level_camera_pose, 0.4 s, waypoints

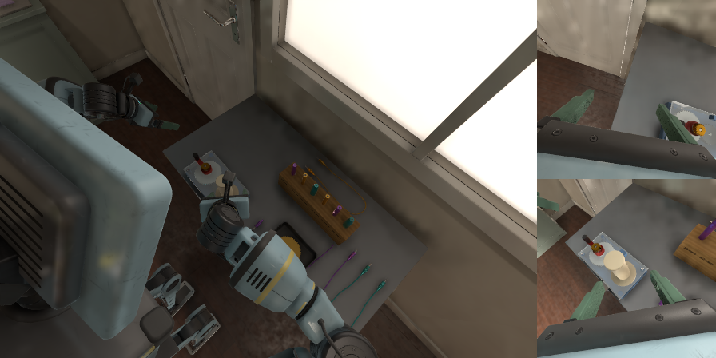R -101 630 259, -7 76 65, 100 1 10, 79. L -338 643 545, 40 81 44, 74 0 -68, 108. Base. Camera 1574, 1 90 44, 100 -2 0
R475657315493576565600501510079 L415661386540581544574500432108 B500500500

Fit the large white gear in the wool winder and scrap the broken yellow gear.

R492660301506581559599501489107
